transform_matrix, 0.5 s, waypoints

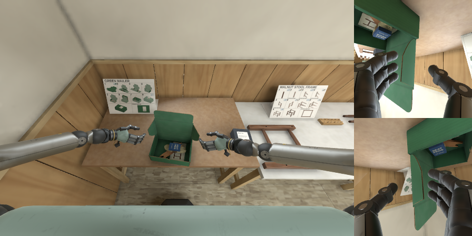R 501 -173 978, 52 63 -57, -77 64 1, 55, tips 0 -38 145, 23 35 146, 0 35 147, -23 36 147. L 541 234 975, 44 -69 -58, 84 54 0, 55, tips 0 38 145, 23 -35 146, 0 -35 146, -23 -35 147. Base. Head 0 52. Camera 129 0 1648, 62 0 -78, 0 -100 0
right matrix: -0.371 -0.768 0.522 0.501 -0.434 0.640 0.633 -0.173 -0.821 0.008 -0.571 0.978; gripper: 0.055; thumb: 0.000 -0.038 0.145; index: 0.023 0.035 0.146; middle: 0.000 0.035 0.147; ring: -0.023 0.036 0.147
left matrix: -0.309 0.844 0.438 0.541 0.487 0.536 -0.689 0.234 -0.817 0.001 -0.577 0.975; gripper: 0.055; thumb: 0.000 0.038 0.145; index: 0.023 -0.035 0.146; middle: 0.000 -0.035 0.146; ring: -0.023 -0.035 0.147
base: 0.000 0.000 0.000
head: 0.002 0.900

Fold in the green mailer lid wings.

right matrix: -0.202 -0.944 0.259 0.561 -0.538 0.328 0.777 -0.193 -0.818 0.018 -0.574 0.978; thumb: 0.000 -0.037 0.145; middle: 0.000 0.036 0.147
left matrix: -0.129 0.977 0.167 0.591 0.562 0.211 -0.800 0.245 -0.817 -0.009 -0.576 0.975; thumb: 0.000 0.037 0.145; middle: 0.000 -0.036 0.146
head: 0.002 0.898
